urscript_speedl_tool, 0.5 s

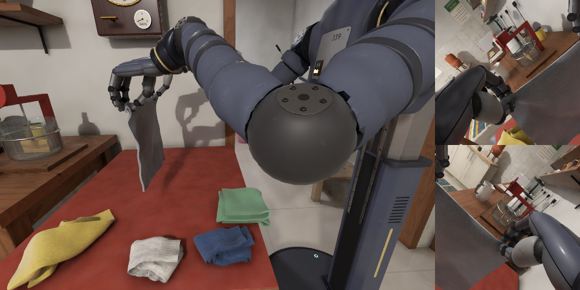R -218 74 685, -39 92 -10, -89 -40 -23, 0, tips 18 44 122, 22 59 126, 4 55 124, -13 52 122, -28 53 109. L -214 75 490, -39 92 8, 90 39 -19, 2, tips 17 -43 121, 21 -60 125, 4 -59 125, -13 -54 122, -28 -55 110. Base. Camera 1161, -1 35 94, 100 3 0

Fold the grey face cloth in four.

speedl(in_tool([0.000, 0.000, 0.000, 0.00, 0.00, 0.00]), a=5) # right
rq_move(255) # right
set_thumb([0.000, 0.000, 0.000]) # right
set_index([0.000, 0.000, 0.000]) # right
set_middle([0.000, 0.000, 0.000]) # right
set_ring([0.000, 0.000, 0.000]) # right
set_little([0.000, 0.000, 0.000]) # right
speedl(in_tool([0.000, 0.000, 0.000, 0.00, 0.00, 0.00]), a=5) # left
rq_move(255) # left
set_thumb([0.001, -0.002, 0.000]) # left
set_index([0.000, 0.000, 0.000]) # left
set_middle([0.000, 0.000, 0.000]) # left
set_ring([0.000, 0.000, 0.000]) # left
set_little([0.000, 0.000, 0.000]) # left
set_base([0.000, 0.000, 0.000])
